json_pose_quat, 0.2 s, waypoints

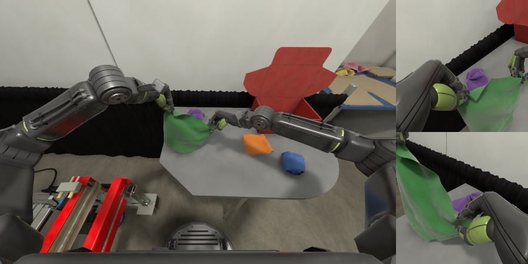R 507 -59 925, -7 55 -83, 91 38 17, 0, tips 16 44 122, 22 56 125, 4 56 125, -13 52 122, -27 54 109. L 495 101 1051, 15 -25 -96, -95 22 -21, 0, tips 12 -44 124, 19 -50 125, 4 -50 127, -13 -47 121, -27 -49 110. Base. Head 0 48. Camera 102 0 1360, 67 0 -74, 0 -100 0
{"right": {"position": [0.507, -0.059, 0.925], "rotation": [0.184, -0.510, -0.810, -0.222], "gripper": 0.000, "thumb": [0.016, 0.044, 0.122], "index": [0.022, 0.056, 0.125], "middle": [0.004, 0.056, 0.125], "ring": [-0.013, 0.052, 0.122], "little": [-0.027, 0.054, 0.109]}, "left": {"position": [0.495, 0.101, 1.051], "rotation": [0.019, 0.605, -0.782, 0.147], "gripper": 0.000, "thumb": [0.012, -0.044, 0.124], "index": [0.019, -0.050, 0.125], "middle": [0.004, -0.050, 0.127], "ring": [-0.013, -0.047, 0.121], "little": [-0.027, -0.049, 0.110]}, "base": [0.000, 0.000, 0.000], "head": [-0.001, 0.837]}

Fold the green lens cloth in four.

{"right": {"position": [0.501, -0.068, 0.942], "rotation": [0.136, -0.519, -0.823, -0.188], "thumb": [0.017, 0.053, 0.118], "index": [0.021, 0.048, 0.122], "middle": [0.005, 0.053, 0.123]}, "left": {"position": [0.491, 0.105, 1.050], "rotation": [0.032, 0.599, -0.785, 0.154], "thumb": [0.018, -0.070, 0.112], "index": [0.020, -0.035, 0.118], "middle": [0.005, -0.042, 0.122], "ring": [-0.013, -0.047, 0.122]}}
